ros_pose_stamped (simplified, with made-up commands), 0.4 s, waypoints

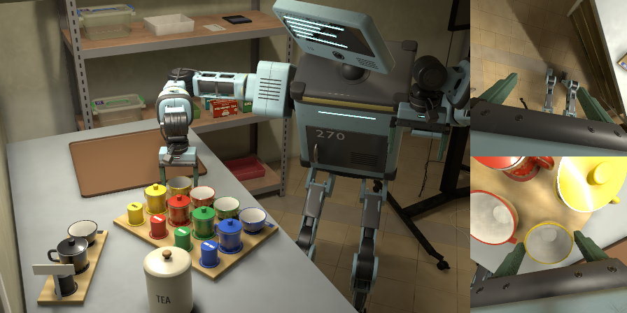R 375 -475 824, -1 0 -100, 31 -95 0, 90. L 391 203 1058, 0 0 -100, 0 -100 0, 110. Base. Camera 1640 151 1654, -84 -29 -46, -33 94 0
right_pose: {position: {x: 0.3754, y: -0.4751, z: 0.8237}, orientation: {x: 0.988, y: 0.157, z: -0.006, w: 0.000}}
right_gripper: {position: 0.0899}
left_pose: {position: {x: 0.3914, y: 0.2026, z: 1.0576}, orientation: {x: -1.000, y: 0.000, z: 0.000, w: 0.000}}
left_gripper: {position: 0.1100}
base: {forward: 0.0000, left: 0.0000, turn_left: 0.000}

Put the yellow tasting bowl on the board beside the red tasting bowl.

right_pose: {position: {x: 0.3657, y: -0.4856, z: 0.8698}, orientation: {x: 0.988, y: 0.157, z: -0.005, w: 0.000}}
left_pose: {position: {x: 0.3917, y: 0.2026, z: 1.0575}, orientation: {x: -1.000, y: 0.000, z: 0.000, w: 0.000}}
base: {forward: 0.0001, left: -0.0003, turn_left: 0.000}
